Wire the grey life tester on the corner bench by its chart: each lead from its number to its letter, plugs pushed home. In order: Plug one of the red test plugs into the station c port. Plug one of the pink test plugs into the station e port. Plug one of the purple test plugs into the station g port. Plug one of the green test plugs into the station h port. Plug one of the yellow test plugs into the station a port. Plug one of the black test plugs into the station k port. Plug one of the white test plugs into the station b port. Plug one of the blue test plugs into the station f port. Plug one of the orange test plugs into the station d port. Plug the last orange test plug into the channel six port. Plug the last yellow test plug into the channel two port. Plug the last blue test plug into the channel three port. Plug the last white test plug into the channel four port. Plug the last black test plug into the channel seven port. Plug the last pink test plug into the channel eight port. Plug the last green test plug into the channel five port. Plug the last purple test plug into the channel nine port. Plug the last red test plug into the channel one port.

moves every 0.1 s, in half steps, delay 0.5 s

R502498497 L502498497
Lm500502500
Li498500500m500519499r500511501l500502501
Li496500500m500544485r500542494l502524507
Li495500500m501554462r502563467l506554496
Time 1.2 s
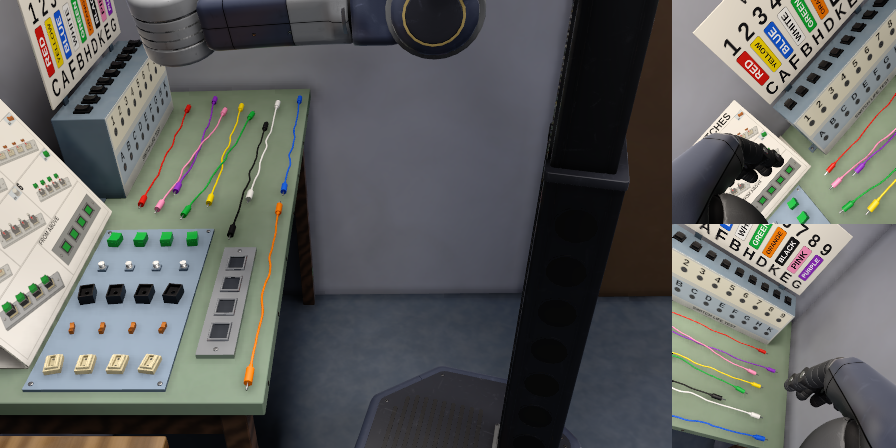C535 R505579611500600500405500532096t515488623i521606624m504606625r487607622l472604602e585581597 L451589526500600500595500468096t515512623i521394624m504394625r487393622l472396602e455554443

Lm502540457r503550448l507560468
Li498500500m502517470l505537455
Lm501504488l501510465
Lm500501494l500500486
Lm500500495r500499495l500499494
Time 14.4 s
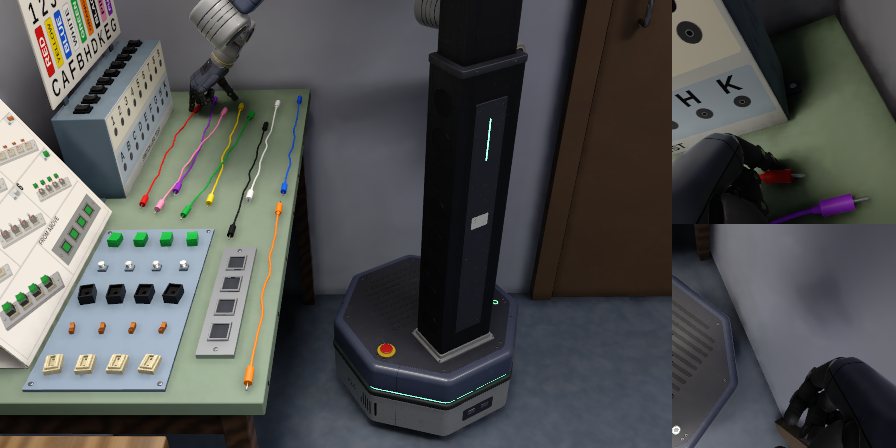C535 R603704636523586455460550577009t518530607i518565608m506543574r490540566l479539560e558604598 L418678652507597525597487521072t515512623i515395624m506457574r490460566l479461560e446597572

L490482501
hold
hold
hold
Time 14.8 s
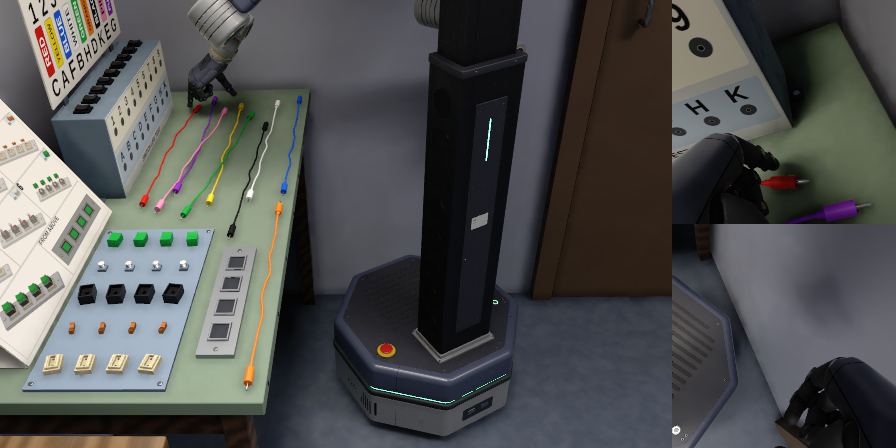C535 R603704636523586455460550577009t518530607i518565608m506543574r490540566l479539560e558604598 L417673652507597525597487521072t515512623i515395624m506457574r490460566l479461560e444595571

L500498496499502502500t500490502i500508502
L497498494498504503500t500486502i500511502
L493500492500508504500t500486501i500512501
L491500488500512504500i500511494
L488500484499514506500i500510490
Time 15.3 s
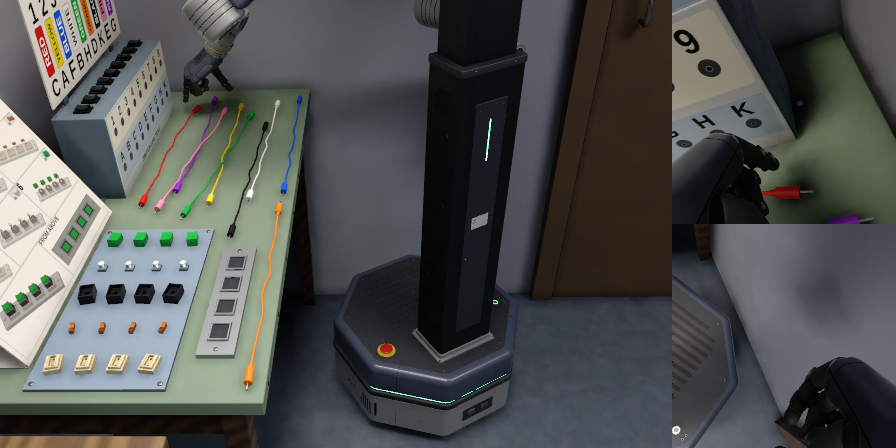C535 R603704636523586455460550577009t518530607i518565608m506543574r490540566l479539560e558604598 L415671652507597525597487521072t515512623i515395624m506457574r490460566l479461560e443593571

L487502483500516509500t500499497i501512483
L485502482500516509500t500495492i501510487
L485502482501516507500t500489484i501510493
L484500484501514507500t500490484i501510498
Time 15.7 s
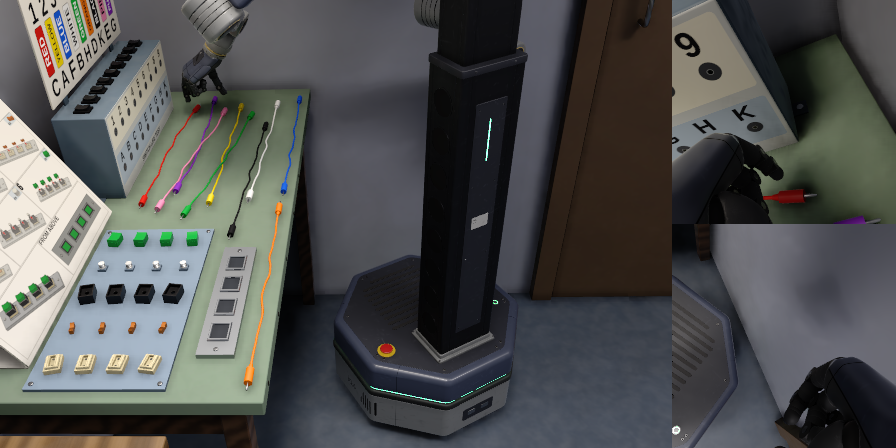C535 R603704636523586455460550577009t518530607i518565608m506543574r490540566l479539560e558604598 L414671650506597524598490516048t516496626i515410625m506457574r490460566l479461560e443592568

L489500487499512506500t500490489i501510500
L494500490500510504500t501491496i501505500
L498500492501508503500t501488499i500503500
L499498495t500496500i500503499
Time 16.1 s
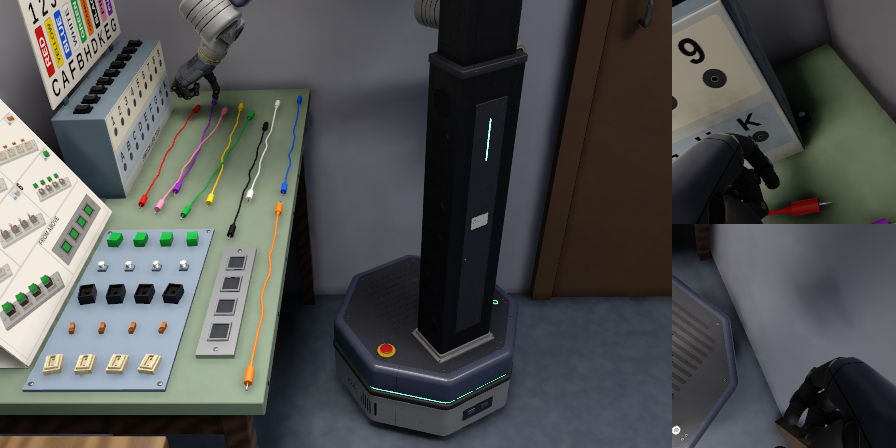C535 R603704636523586455460550577009t518530607i518565608m506543574r490540566l479539560e558604598 L410672647503597523600496504033t516489617i516425608m506457574r490460566l479461560e443590564

Lt501494497i502511495m500500498r500500498l500500498
Lt501499500i500501500m500499500r499500500l499500500
Lt501498501
L502500501t500496499i500501500r499500500l500500501
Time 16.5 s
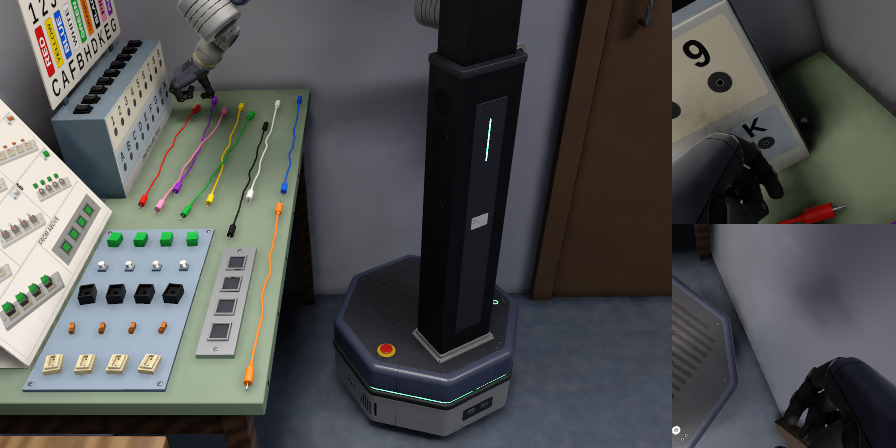C535 R603704636523586455460550577009t518530607i518565608m506543574r490540566l479539560e558604598 L408672645502597523600499496016t517476607i517434608m506457574r490460566l479461560e443589561

L501508507500508500500t500499500i500498501m500500501r500500501e493496508
L500518516500516500500e489494515
L498524520499522502500e492496518
L499528522502524501500e493500521
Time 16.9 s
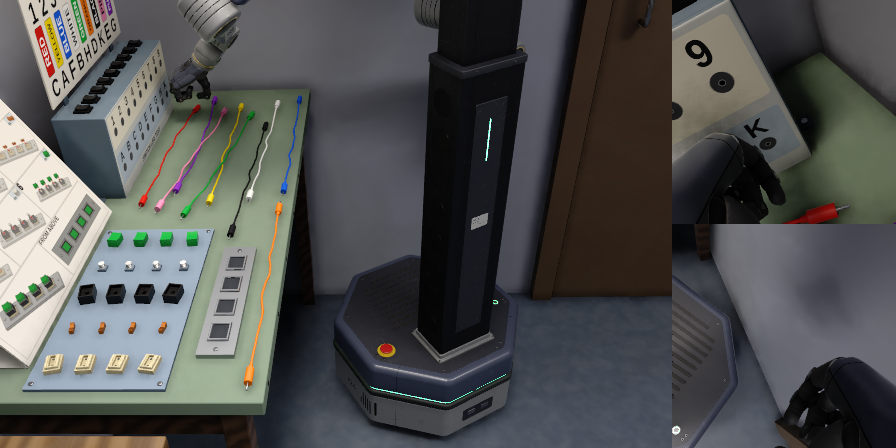C535 R603704636523586455460550577009t518530607i518565608m506543574r490540566l479539560e558604598 L407672644502597523600499495010t518472606i518437607m506456574r490460566l478461559e443589561

L500530516502518501500
L502528508500510500500
L503516502
hold
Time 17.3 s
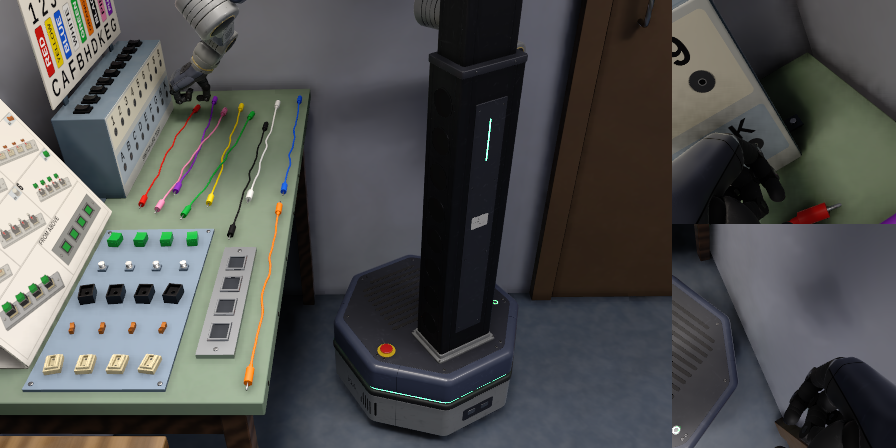C535 R603704636523586455460550577009t518530607i518565608m506543574r490540566l479539560e558604598 L407676647504597522599499485010t517471606i518436608m506456574r490460566l479461560e442588564

hold
hold
L503500499
L503504499
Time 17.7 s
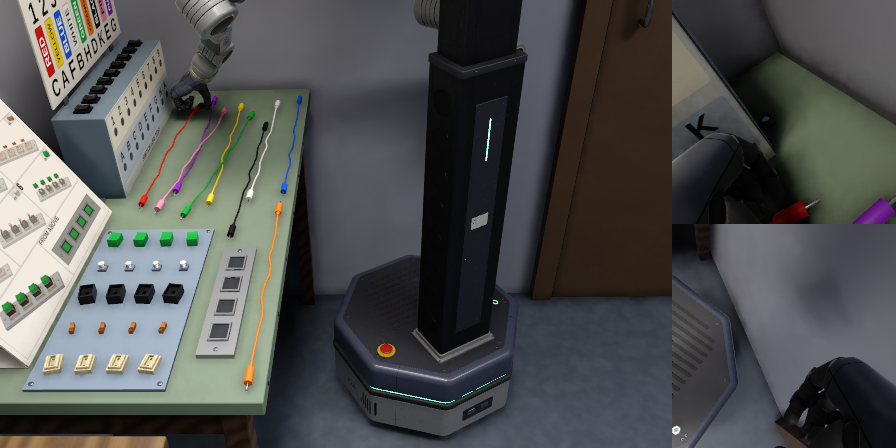C535 R603704636523586455460550577009t518530607i518565608m506543574r490540566l479539560e558604598 L407682650506597522597499476010t517471606i518436608m506456574r490460566l479461560e441590567

L503506499
L503506499
L501504498
L500504500
L502504501
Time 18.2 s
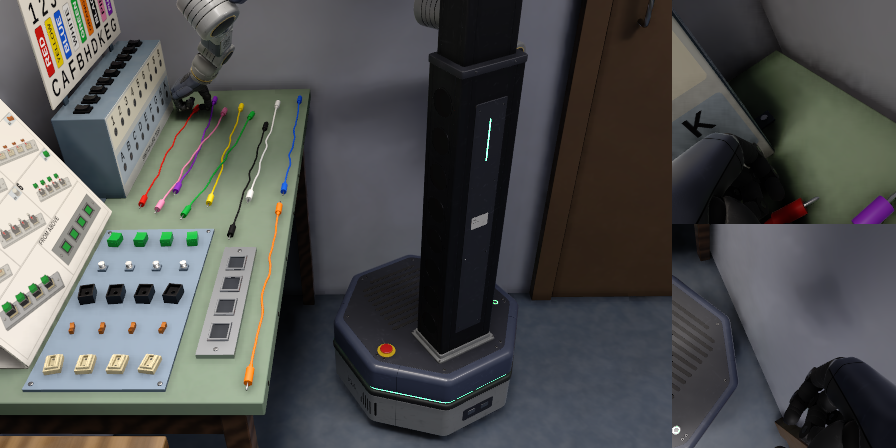C535 R603704636523586455460550577009t518530607i518565608m506543574r490540566l479539560e558604598 L407683650506597522597499476010t517471606i518436608m506456574r490460566l479461560e442590567

L503506499
L503510499
L503498499t500500501
Li499500501
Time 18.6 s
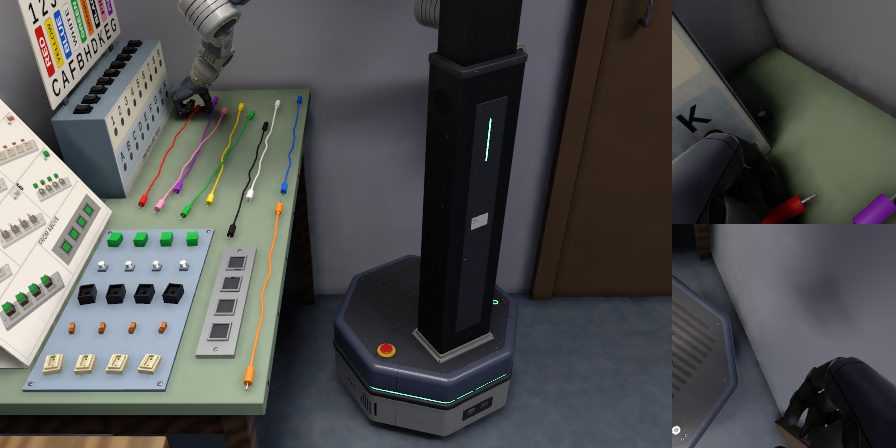C535 R603704636523586455460550577009t518530607i518565608m506543574r490540566l479539560e558604598 L407684650506597522597499476010t517471606i518436608m506456574r490460566l479461560e442591567

hold
hold
hold
hold
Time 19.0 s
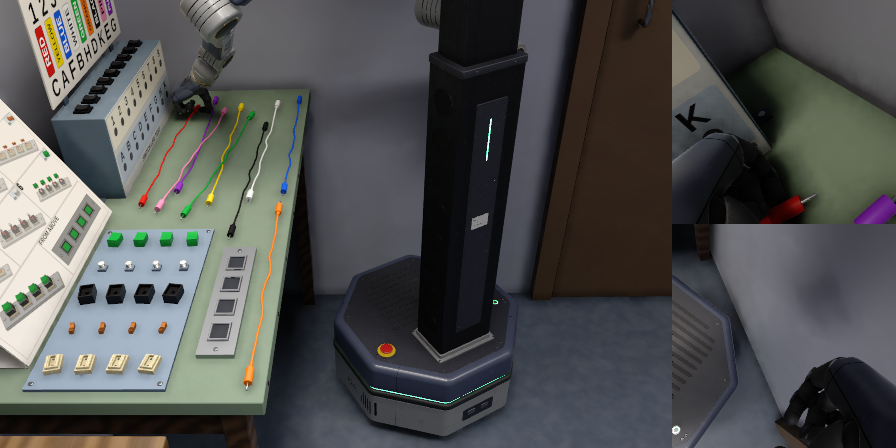C535 R603704636523586455460550577009t518530607i518565608m506543574r490540566l479539560e558604598 L407684650506597522597499476010t518471606i518435608m506456574r490460566l479461560e442591567

hold
Lt500495500i501505500
hold
Li501505500
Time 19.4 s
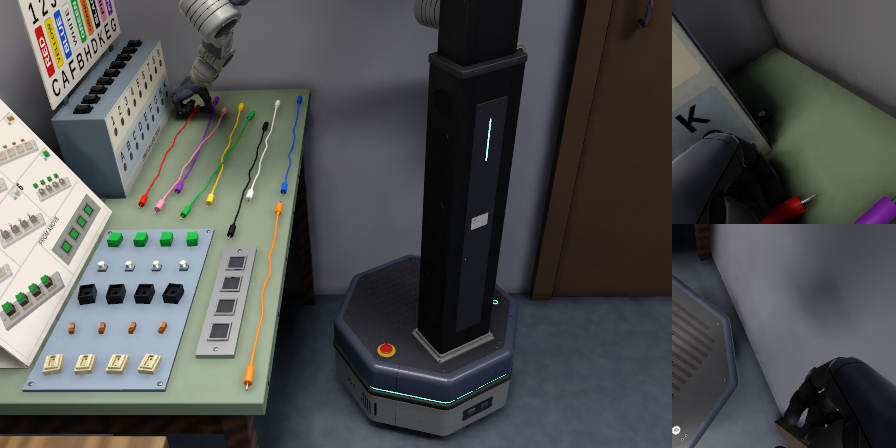C535 R603704636523586455460550577009t518530607i518565608m506543574r490540566l479539560e558604598 L407684650506597522597499476010t517471607i518436608m506456574r490460566l479461560e442591567

Li500505500
Lt500498500i500505500
Lt500502499i500501499
Lt500495497i501506496m500500498r500500498l500500498
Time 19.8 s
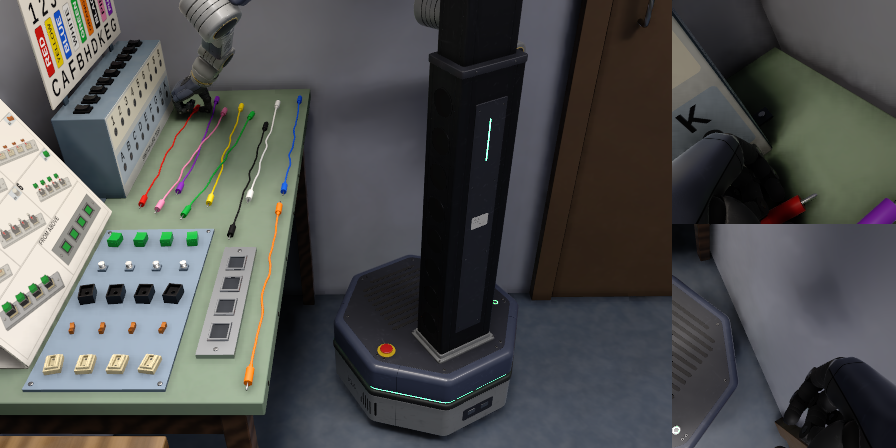C535 R603704636523586455460550577009t518530607i517565608m506543574r490540566l479539560e558604598 L407684650506597522597499476005t518468607i518439608m506456574r490460566l479461560e442591567

Lt501489494i502511493m500500497r500500497l501500497
Lt502486493i503513493m500500497r500500497
Li503511493m500500497r500500497l501499497
L503494499t501491496i502509496m500500497r500500497
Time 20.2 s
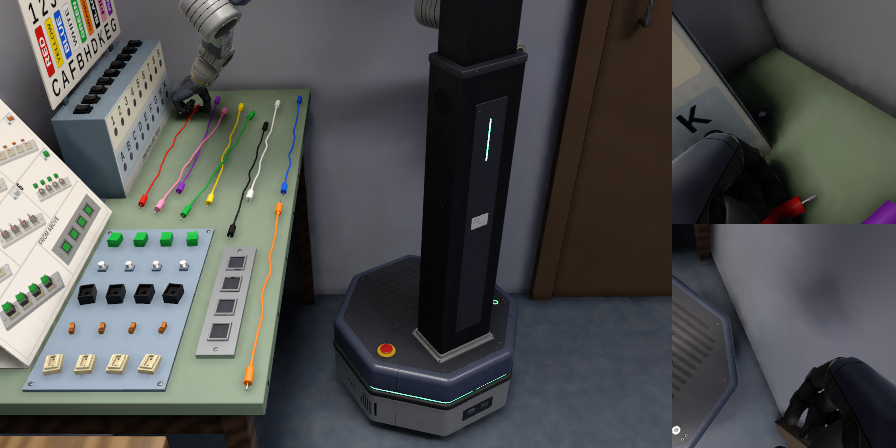C535 R603704636523586455460550577009t518530607i518565608m506543574r490540566l479539560e558604598 L407684650506597522597499476003t518467607i518442608m506456574r490460566l479461560e442591567

L503480499t500495498i501506498m500500497r500500497l500500498
L503468495500496500500m500500497r500500497l500500498
L503466483500488500500m500500497l500500498
L504468468500478500500m500500497r500499497l500499498
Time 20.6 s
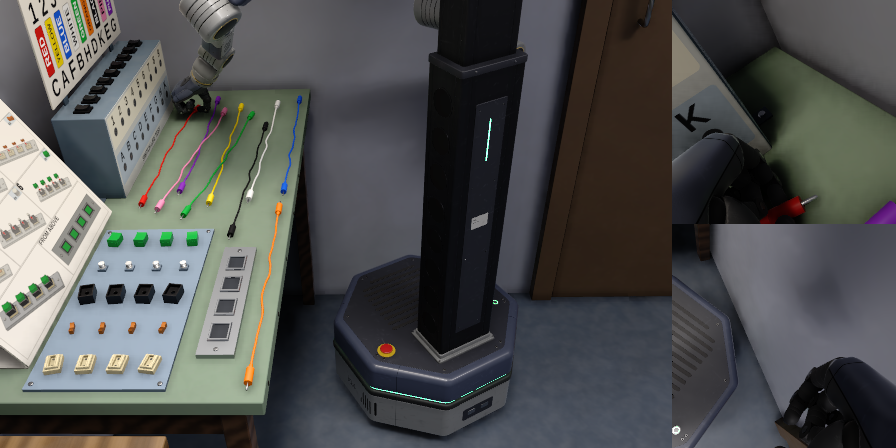C535 R603704636523586455460550577009t518530607i518565608m506543574r490540566l479539560e558604598 L407684650506597522597499476000t518465605i519444607m506456571r490460563l479461556e442591567

L504472449499466497500e515502465
L505478434500454496500t501494497i501507496m500500497r500499498l500499498e522506462
L507480423500446496500t501492496i502509495m500499498r500499499e530512460
L506482416500442496500t501491495i502510494m500499498l500499499e534516460
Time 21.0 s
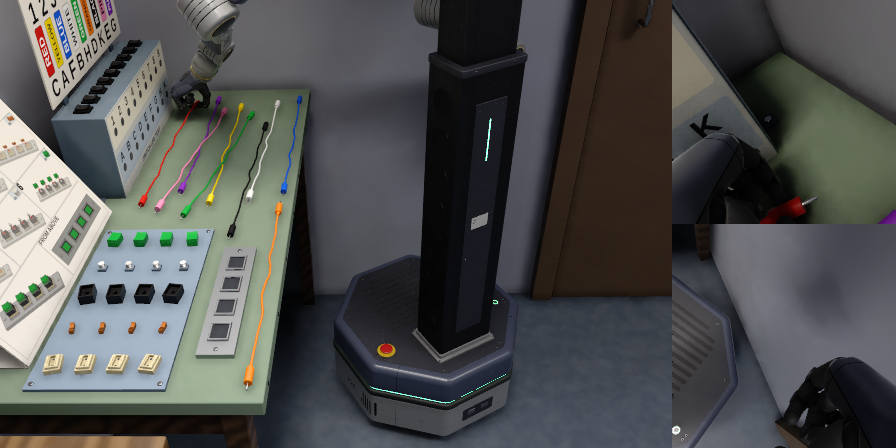C535 R603704636523586455460550577009t518530607i518565608m506543574r490540566l479539560e558604598 L407679648505597522598499480001t517466606i518443608m507456567r490460559l479460554e442590564

L507484412500442496500t501489494i502511493r500499499e536516461
L508486410500440496500t502488494i503512493r500499499e538516466
L507484412500440496500t502486493i503514492r499499499e538516469
L507484412500440496500e530508471
